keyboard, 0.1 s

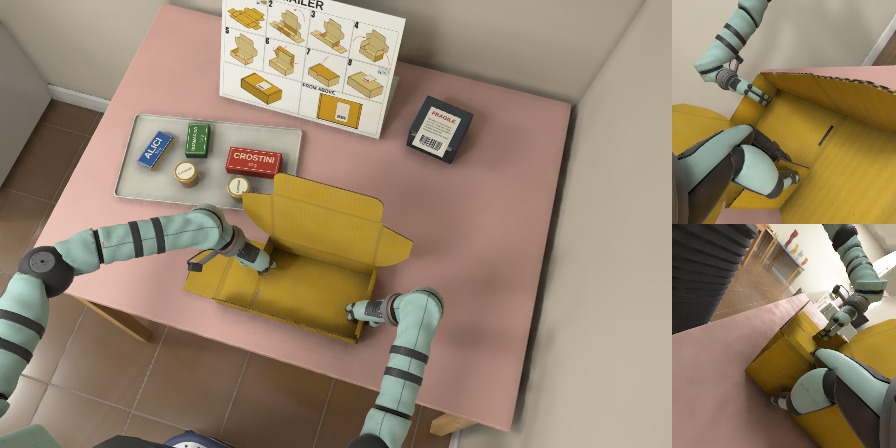R 57 1284 301, -4 100 0, -95 -4 31, 4, tips 12 36 104, 18 51 103, 3 53 103. L -166 1267 417, 5 99 13, -93 0 38, 0, tips 14 -32 103, 17 -41 104, 3 -41 104. Base. Camera 2080, 0 93 38, 100 0 0

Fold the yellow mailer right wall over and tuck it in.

R> f3 x4
